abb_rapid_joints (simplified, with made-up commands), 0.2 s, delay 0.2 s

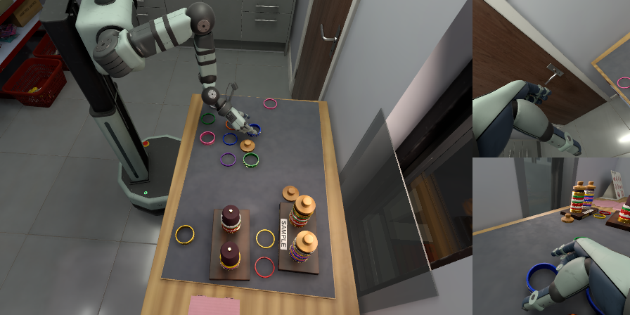R joints 112 -6 2 118 52 41 128, 511 -318 47, 73 9 -68, 13 -99 1, 56, tips 13 -8 103, 13 84 105, 5 36 62, -9 34 55. L joints 154 2 64 78 72 -31 -16, 499 9 432, 0 0 -100, -100 0 0, 81, tips 13 10 103, 18 -89 104, 3 -89 105, -11 -90 102. Torso joints 763. Base. Camera 312 -1023 893, 11 55 -83, 98 -18 1
T_ROB_R: MoveAbsJ [111.6,-6.2,2.0,117.8,51.5,40.8,128.3], v10, fine, tool0;
T_ROB_R: g_MoveTo 56.1;
T_ROB_R: Set_thumb [13.0,-8.4,103.5];
T_ROB_R: Set_index [12.8,84.3,105.3];
T_ROB_R: Set_middle [5.5,36.2,61.9];
T_ROB_R: Set_ring [-8.6,34.0,55.0];
T_ROB_L: MoveAbsJ [153.5,2.3,64.3,77.8,71.8,-30.9,-15.6], v10, fine, tool0;
T_ROB_L: g_MoveTo 80.6;
T_ROB_L: Set_thumb [12.6,10.3,103.3];
T_ROB_L: Set_index [17.7,-89.0,104.3];
T_ROB_L: Set_middle [3.4,-89.5,105.3];
T_ROB_L: Set_ring [-10.6,-90.1,102.1];
Set_torso [762.6];
Set_base [0.0,0.0,0.0];

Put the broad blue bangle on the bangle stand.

T_ROB_R: MoveAbsJ [106.7,-5.9,1.4,114.1,52.2,41.8,129.2], v100, fine, tool0;
T_ROB_R: g_MoveTo 48.6;
T_ROB_R: Set_thumb [13.0,-0.4,104.5];
T_ROB_R: Set_index [12.8,80.7,105.3];
T_ROB_R: Set_middle [5.5,36.3,62.0];
T_ROB_R: Set_ring [-8.6,34.0,55.1];
T_ROB_L: MoveAbsJ [153.5,2.3,64.3,77.7,71.8,-30.9,-15.7], v10, fine, tool0;
Set_base [0.1,0.0,0.0];
